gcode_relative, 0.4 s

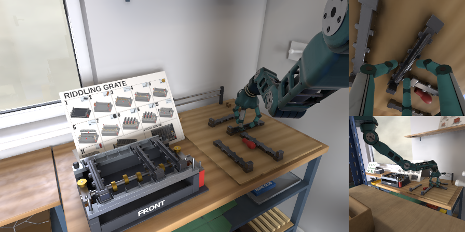R 631 -134 41, 0 0 -100, -95 -32 0, 48, tips 0 -33 153, 28 16 153, -28 16 152. Base. Camera -205 324 562, 87 -15 -46, -18 -98 -1

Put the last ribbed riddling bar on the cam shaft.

G91 G1 X-2.1 Y-0.5 Z-0.3 A0.0 B0.0 C-1.0 S48.3
